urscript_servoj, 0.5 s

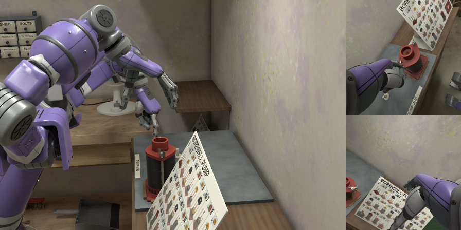R joints 35 121 50 115 117 -88 46, 378 -243 393, 0 0 -100, 100 0 0, 96, tips 15 -12 123, 21 106 124, 4 106 125, -13 107 122. L joints 146 54 -82 132 104 -88 50, 363 124 193, -29 17 -94, -81 48 34, 0, tips 33 -78 95, 33 -111 120, 5 -40 64, -10 -37 59. Torso joints 306. Base. Camera 344 -1233 707, 9 94 -33, 99 -10 -3
servoj([0.6137, 2.1165, 0.8805, 2.0021, 2.0353, -1.5392, 0.8065]) # right
rq_move(0) # right
set_thumb([0.015, -0.012, 0.123]) # right
set_index([0.021, 0.106, 0.124]) # right
set_middle([0.004, 0.106, 0.125]) # right
set_ring([-0.013, 0.107, 0.122]) # right
servoj([2.5454, 0.9449, -1.4371, 2.3116, 1.8093, -1.5427, 0.8686]) # left
rq_move(255) # left
set_thumb([0.033, -0.078, 0.095]) # left
set_index([0.033, -0.111, 0.120]) # left
set_middle([0.005, -0.040, 0.064]) # left
set_ring([-0.010, -0.037, 0.059]) # left
set_torso([0.306])
set_base([0.000, 0.000, 0.0000])

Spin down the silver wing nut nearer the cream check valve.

servoj([0.6150, 2.1166, 0.8810, 2.0026, 2.0358, -1.5402, 0.8070]) # right
servoj([2.5186, 0.8513, -1.4464, 2.2194, 1.7655, -1.5432, 0.8726]) # left
rq_move(254) # left
set_index([0.028, -0.110, 0.122]) # left
set_base([0.000, 0.000, 0.0002])
